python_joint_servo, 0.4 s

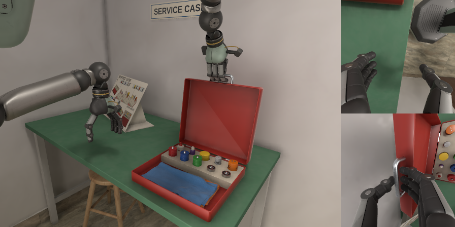R joints 94 5 -105 54 -57 -13 -46, 790 -27 364, 55 4 -84, -83 -8 -55, 9, tips 0 -14 145, 23 12 147, 0 12 146, -23 12 147. L joints -6 -6 10 112 -18 -106 11, 417 254 144, 0 0 -100, -100 -8 0, 99, tips 0 59 145, 23 -57 147, 0 -58 147, -23 -58 147. Torso joints 923. Base. Camera 20 -442 481, 71 63 -31, 67 -74 2
right.servo_j([1.635, 0.089, -1.829, 0.951, -0.995, -0.224, -0.798])
right.gripper.move(0.009)
right.move_thumb(0.000, -0.014, 0.145)
right.move_index(0.023, 0.012, 0.147)
right.move_middle(0.000, 0.012, 0.146)
right.move_ring(-0.023, 0.012, 0.147)
left.servo_j([-0.098, -0.104, 0.179, 1.960, -0.310, -1.858, 0.186])
left.gripper.move(0.099)
left.move_thumb(0.000, 0.059, 0.145)
left.move_index(0.023, -0.057, 0.147)
left.move_middle(0.000, -0.058, 0.147)
left.move_ring(-0.023, -0.058, 0.147)
torso.move(0.923)
base.move(0.000, 0.000, 0.000)

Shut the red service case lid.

right.servo_j([1.633, 0.085, -1.831, 0.943, -0.994, -0.221, -0.801])
right.gripper.move(0.007)
right.move_thumb(0.000, -0.012, 0.145)
right.move_ring(-0.023, 0.011, 0.147)
left.move_middle(0.000, -0.057, 0.147)
left.move_ring(-0.023, -0.057, 0.147)
